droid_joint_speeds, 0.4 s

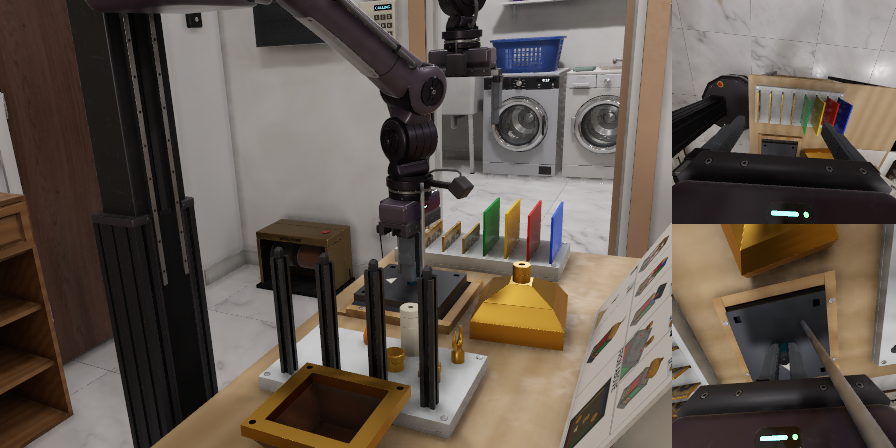R joints 64 -2 -118 57 -54 -9 -20, 433 15 25, 0 0 -100, -13 -99 0, 12. L joints 95 57 -117 107 -67 -4 48, 433 279 227, 0 0 -100, 100 0 0, 110. Torso joints 944. Base. Camera 757 -798 376, -47 83 -29, 88 47 -6

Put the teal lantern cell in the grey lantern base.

[0.00, 0.00, 0.00, -0.01, -0.01, 0.01, 0.00, 0.77, 0.00, 0.00, 0.00, 0.00, 0.00, 0.00, 0.00, 0.00, 0.000, 0.000, 0.000, 0.000]
